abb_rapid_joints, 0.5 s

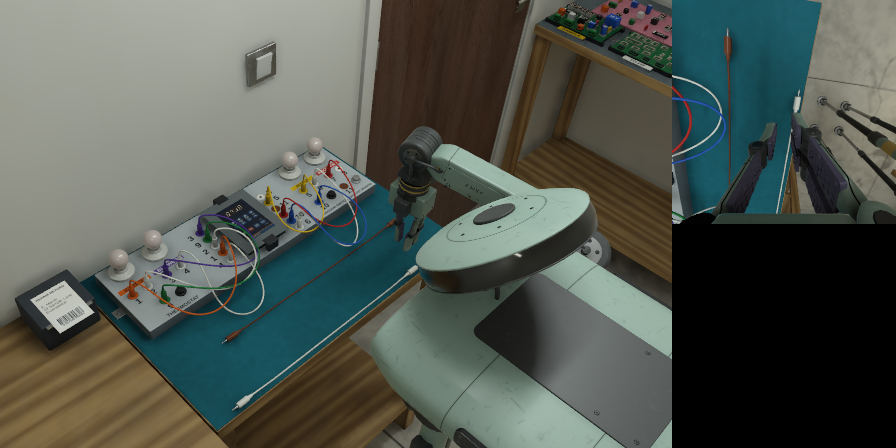R joints 111 111 -66 119 -60 99 97, 486 -260 971, 0 1 -100, -99 -14 -1, 18. Torso joints 584. Base. Camera -166 676 2112, 48 -52 -70, -70 -71 5
MoveAbsJ [111.2,110.6,-66.3,118.8,-59.7,98.8,96.6], vmax, fine, tool0;
g_MoveTo 17.9;
Set_torso [583.6];
Set_base [0.0,0.0,0.0];

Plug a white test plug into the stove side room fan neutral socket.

MoveAbsJ [115.9,108.2,-70.9,125.0,-64.3,94.2,102.7], vmax, fine, tool0;
Set_base [-0.1,0.0,0.0];
